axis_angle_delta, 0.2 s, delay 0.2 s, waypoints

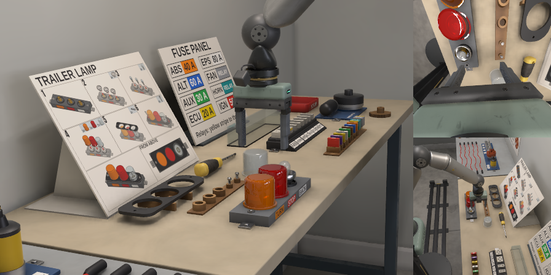R 165 -477 99, 0 0 -100, 1 -100 0, 81. Camera 1404 18 425, -87 -44 -23, -44 90 -4

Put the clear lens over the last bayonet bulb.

position: -7.3 -4.5 -0.2; rotation: -0.51 0.34 -0.79 0.3
